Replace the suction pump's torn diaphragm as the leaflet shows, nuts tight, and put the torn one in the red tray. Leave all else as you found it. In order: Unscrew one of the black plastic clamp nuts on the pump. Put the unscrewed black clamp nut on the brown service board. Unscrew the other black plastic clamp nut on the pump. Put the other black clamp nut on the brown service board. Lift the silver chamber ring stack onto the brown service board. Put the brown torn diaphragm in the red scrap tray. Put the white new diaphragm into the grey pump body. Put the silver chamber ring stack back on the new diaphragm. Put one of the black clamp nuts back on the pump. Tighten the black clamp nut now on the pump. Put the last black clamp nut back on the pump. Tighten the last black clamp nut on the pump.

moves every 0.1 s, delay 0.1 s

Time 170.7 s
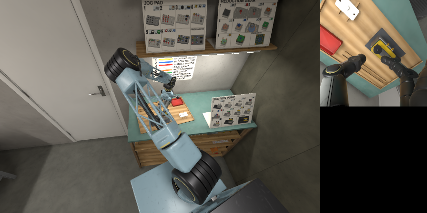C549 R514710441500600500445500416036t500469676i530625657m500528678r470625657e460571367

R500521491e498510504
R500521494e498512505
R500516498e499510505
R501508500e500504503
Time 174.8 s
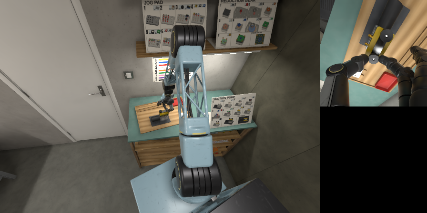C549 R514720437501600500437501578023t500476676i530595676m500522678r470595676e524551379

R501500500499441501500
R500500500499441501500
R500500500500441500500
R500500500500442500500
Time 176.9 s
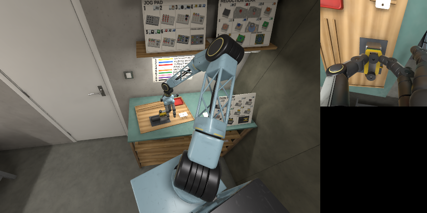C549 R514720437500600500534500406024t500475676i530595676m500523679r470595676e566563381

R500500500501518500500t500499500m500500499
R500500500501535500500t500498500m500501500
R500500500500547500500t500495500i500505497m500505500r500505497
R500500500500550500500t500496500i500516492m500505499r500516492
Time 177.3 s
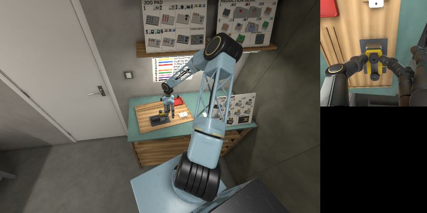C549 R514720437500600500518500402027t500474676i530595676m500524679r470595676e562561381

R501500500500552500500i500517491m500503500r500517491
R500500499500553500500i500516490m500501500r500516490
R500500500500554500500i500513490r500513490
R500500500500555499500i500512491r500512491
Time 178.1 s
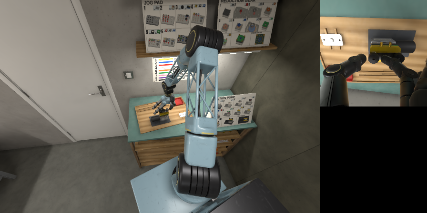C549 R514720437500600500401500485036t500470676i530623658m500528678r470623658e540553380

R500500499500559499500
R500500500500560499500
R499500500500560500500
R500500500500559500500
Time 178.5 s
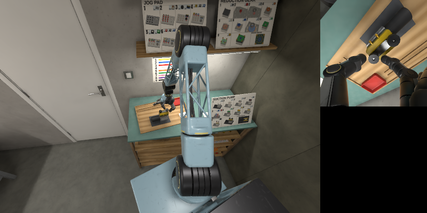C549 R514720437500600500416500555036t500470676i530625657m500528678r470625657e527551379

R501500499500559500500
R500500500500559499500
R499500499500559499500
R499500500500559500500
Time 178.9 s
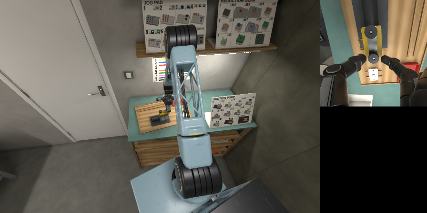C549 R515720437500600500496500600036t500470676i530625657m500528678r470625657e515551378

R500500500500559500500
R501500500500559499500
R500500500500559499500
R499500500500559499500
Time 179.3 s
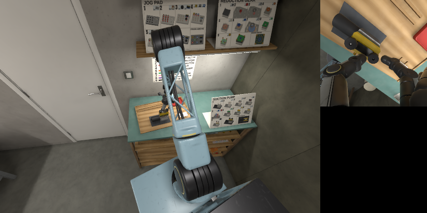C549 R514720437500600500572500570036t500470676i530625657m500528678r470625657e503553377

R500500500500558500500
R500500500500556500500
R500500500500555499500
R500501499500553499500
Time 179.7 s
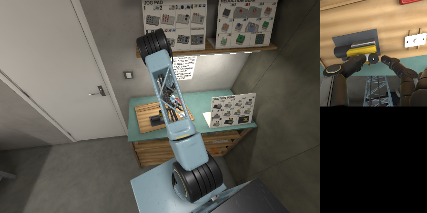C549 R515720437499600500600501495036t500470676i530625657m500528678r470625657e491556375

R499501500500552499500
R501500500500552499500
R500500500500551499500
R500500500500550500500
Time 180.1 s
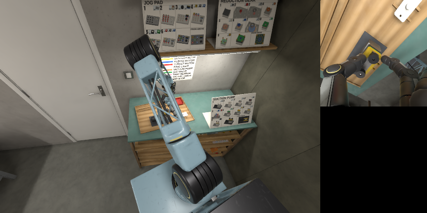C549 R514720437500600500569500428036t500470676i530625657m500528678r470625657e479561373

R500501500500549500500
R501500500500548499500
R500500499500547499500
R499500500501547499500
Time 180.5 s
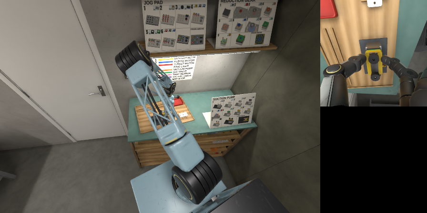C549 R514720437500600500515500401036t500470676i530625657m500528678r470625657e470567372

R500500500500547500500
R501500500500534500500
R501500500500516500500
hold
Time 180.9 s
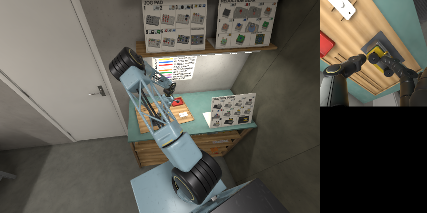C549 R515720437500600500448500414036t500470676i530625657m500528678r470625657e463572370

hold
hold
Rt500503500m500497500
R500500500500499500500t500505500m500494500
R500500500500498500500t500505500
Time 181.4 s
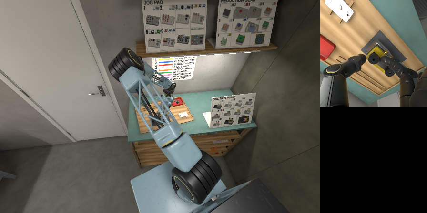C549 R515720437500600500446500416035t500470676i530625657m500528678r470625657e463572370

Rt500505500m500494500
R500500500500498500500t500505500m500498500
R500500500500497500500t500501500m500498499
R500500500500495500500t500504498i500498502m500492497r500498502
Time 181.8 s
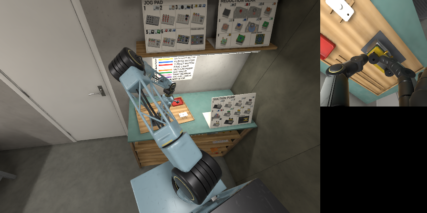C549 R515720437500600500448500415025t500475676i530625657m500523679r470625657e463572370

R500500500500490500500t500508497i500494505m500485495r500494505
R500500500500476500500t500511496i500493506m500482493r500493506e518485504
R500500500500462500500i500492506m500483494r500492506e528478506
R500499500500454500500i500492506r500492506
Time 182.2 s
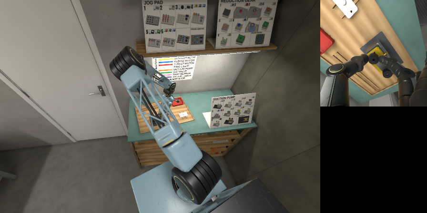C549 R515721437500600500463500407023t500476676i530620661m500522678r470620661e466570371

R500499500500451500500i500492506r500492506
R500499500500451500500i500492505r500492505
R500499500500450501500i500492505r500492505
R500499500499449501500i500492505r500492505
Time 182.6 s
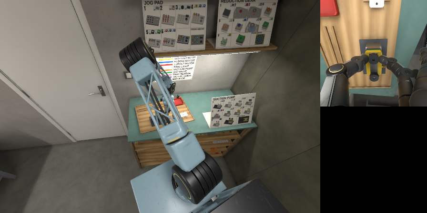C549 R515721437501600500520500402023t500476676i530612667m500522678r470612667e477562373

R500499500499448500500i500492505r500492505
R500499500500447500500i500492505r500492505
R500499499500446501500i500493504r500493504
R500499499500445501500
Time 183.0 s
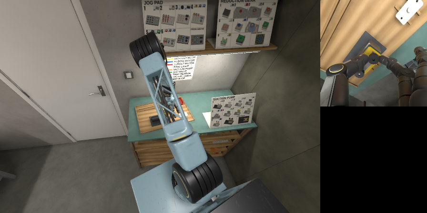C549 R514721437501600500580499440023t500476676i530602673m500522678r470602673e487558375

R500500500500443501500
R500499499500442500500
R500499499500441500500
R500500500499441500500
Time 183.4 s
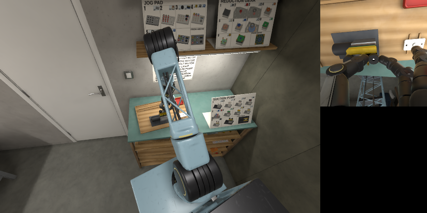C549 R515720437500600500599500514023t500476676i530597676m500522678r470597676e500554377

R500499500499441501500
R501499500499441501500
R501499499500441501500
R501499500500441501500
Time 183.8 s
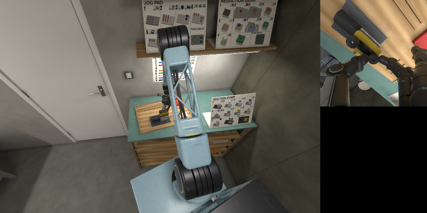C549 R514720437500600500547500588023t500476676i530597676m500522678r470597676e512552378

R501500500500441500500
R501500500499441500500
R500499500499441500500
R500500500499441501500
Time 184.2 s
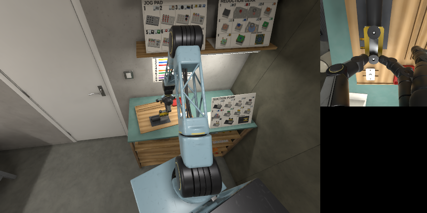C549 R514720437501600500466500594023t500476676i530597676m500522678r470597676e523551379

R501500500500441501500
R501499500500441501500
R500499500500441500500
R500500501500441500500
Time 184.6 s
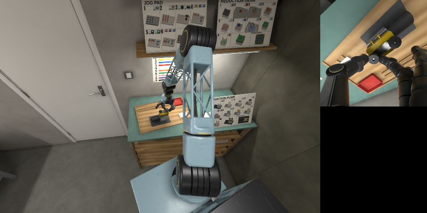C549 R514720437500600500408500538023t500476676i530597676m500522678r470597676e536552380

R500500501500441500500
R500499501500442500500
R500499501500444500500
R500500500500446500500
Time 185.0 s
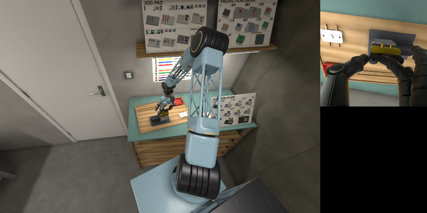C549 R514720437500600500410500457023t500476676i530597676m500522678r470597676e548556381

R500500500500446500500
R500499501499447500500
R500500501499448500500
R500500501500450501500e529515500
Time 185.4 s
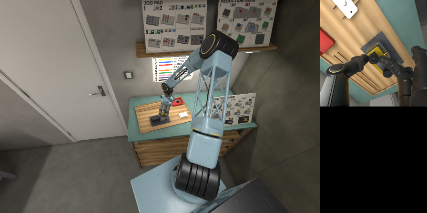C549 R515720437501600500464500407023t500476676i530597676m500522678r470597676e560560381

R499500500500451501500
R499499500500461500500
R499500500500479500500
hold
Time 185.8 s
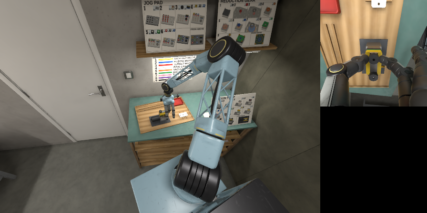C549 R514720437500600500529500404023t500477676i530597676m500522678r470597676e569566381

hold
hold
R499499500t500505498m500491497
R500498500500502500500t500499500m500499500
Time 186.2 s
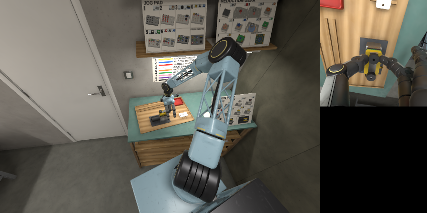C549 R514720437500600500534500406023t500477676i530597676m500522678r470597676e570566381

R500498500500503500500m500501500
R500499500500507500500t500499500
R499500500500522500500t500499500m500500499
R500500500500539500500t500499500m500501500e485490500
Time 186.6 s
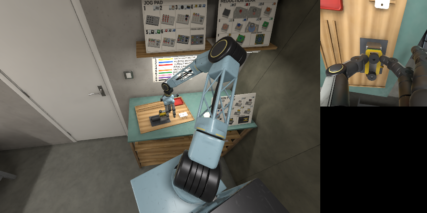C549 R514720437500600500530500405026t500475676i530597676m500524679r470597676e570566381

R500500499500549500500t500495500i500502499m500505500r500502499
R500500499500551500500i500514492m500504500r500514492
R500500500500552500500i500520487r500520487
R499500500500553499500i500520486r500520486
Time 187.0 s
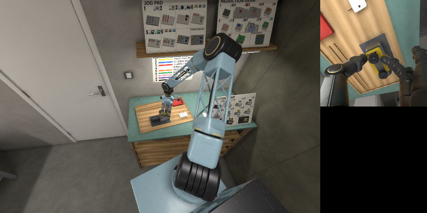C549 R514720437500600500469500405033t500472676i530600674m500528678r470600674e562561381

R500499500500554499500i500515489r500515489
R500499499500554500500i500509493r500509493
R501499499500554500500i500505496r500505496
R500500500500555500500i500502498r500502498
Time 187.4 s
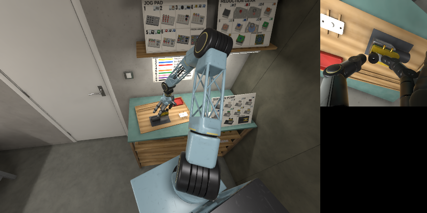C549 R514720437500600500417500444035t500470676i530621660m500528678r470621660e550556381

R500500500500556499500
R500500500500557499500i500501499r500501499
R500500499500558499500
R500500500500559500500
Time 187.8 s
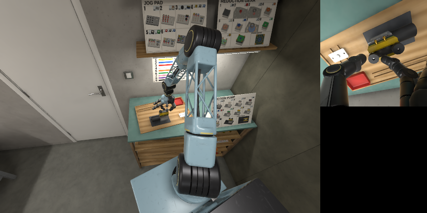C549 R514720437500600500404500528035t500470676i530624657m500528678r470624657e538553380

R500500500500560500500
R500500500500560500500
R500500500500559499500
R500499500500559499500
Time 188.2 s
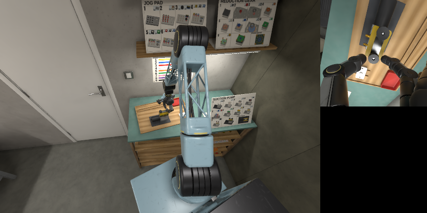C549 R515720437500600500448500586035t500470676i530624657m500528678r470624657e526551379

R499500499500559499500
R500500499500559500500e473501496
R500500499500559500500
R500500500500559499500
